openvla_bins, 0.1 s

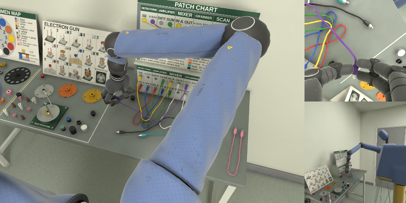R -159 -8 1159, -10 53 84, -90 32 -31, 5, tips 0 -15 159, 15 12 160, -15 14 161. Base. Camera 1843, 0 -66 -75

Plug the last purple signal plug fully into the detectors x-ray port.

141 118 131 127 140 144 1 128 128 128 128 128 128 128 128 128 128 128 128
